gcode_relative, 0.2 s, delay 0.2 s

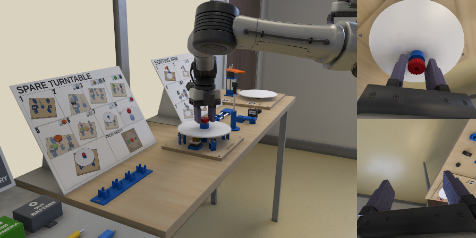R 532 101 1175, 0 0 -100, 0 100 0, 94. L 306 620 897, 0 0 -100, 35 -94 0, 38. Base. Camera -776 643 1217, 96 6 -29, 6 -100 -1

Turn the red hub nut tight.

T2 G91 G1 X-0.5 Y0.2 Z0.0 A0.0 B0.0 C18.7 S38.0
